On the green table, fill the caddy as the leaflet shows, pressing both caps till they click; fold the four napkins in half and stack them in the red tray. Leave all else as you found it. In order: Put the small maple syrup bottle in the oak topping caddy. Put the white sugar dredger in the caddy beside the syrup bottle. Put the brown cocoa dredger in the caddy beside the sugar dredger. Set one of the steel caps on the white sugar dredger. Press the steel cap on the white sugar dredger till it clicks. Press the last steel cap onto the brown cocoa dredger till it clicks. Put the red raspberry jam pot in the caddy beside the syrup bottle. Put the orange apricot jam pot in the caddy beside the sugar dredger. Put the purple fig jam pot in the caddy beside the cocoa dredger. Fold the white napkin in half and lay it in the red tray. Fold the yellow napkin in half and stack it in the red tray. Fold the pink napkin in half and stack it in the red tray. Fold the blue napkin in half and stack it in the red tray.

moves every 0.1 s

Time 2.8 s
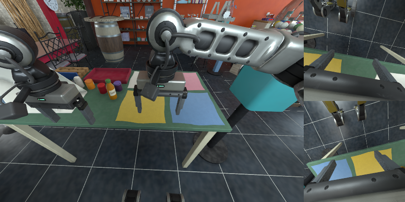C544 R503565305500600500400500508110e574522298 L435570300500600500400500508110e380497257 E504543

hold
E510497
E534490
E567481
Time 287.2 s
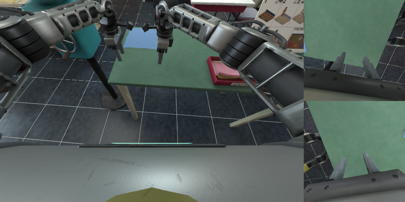C563 R509598366493600500509500600050e556544308 L456598372507600499491499400050e421537308 E500562

hold
R500501500 B501500500
B508500500
B522500500
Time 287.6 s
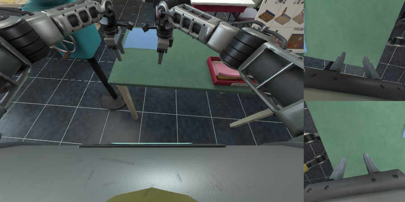C562 R509598366493600501509500600050e557544309 L456598372507600499491500400050e421537308 E500562

B538500500
B550500500
B556500500
B555500499
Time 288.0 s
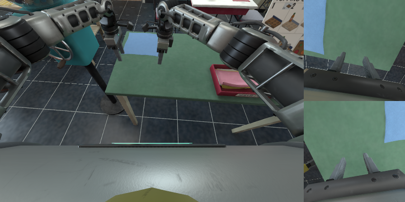C563 R509598366493600501509500600050e557544311 L456598372507600499491500400050e421537311 E500562

L500500500 B550500499
B540500500
B526500500
B511500500
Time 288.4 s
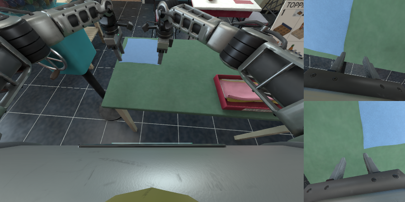C563 R509599365493600500509500600050e557544307 L456599372507600499491499400050e421537307 E500562

hold
B499500500
B501500500
B503500500
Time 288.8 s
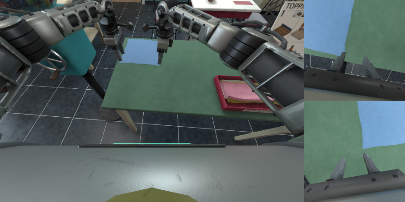C563 R509598366493600501509500600050e557544308 L456598372507600499491500400050e421537308 E500562

B505500500
B506500500
B507500500
B507500500
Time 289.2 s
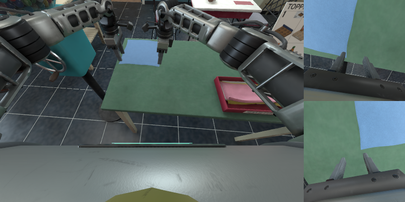C563 R509598366493600501509500600050e557544308 L456598372507600499491500400050e421537308 E500562

B507500500
B508500500
B509500500
B509500500
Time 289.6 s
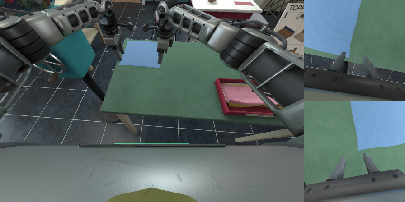C563 R509598366493600501509500600050e557544308 L456598372507600499491500400050e421537308 E500562

B509500500
B510500500
B511500500
B511500500
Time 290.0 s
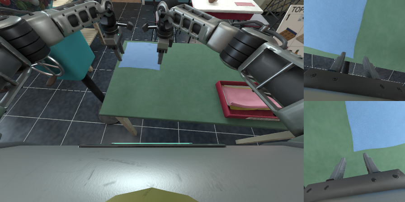C563 R509598366493600501509500600050e557544308 L456598372507600499491500400050e421537308 E500562

B511500500
B510500500
B510500500
B511500500
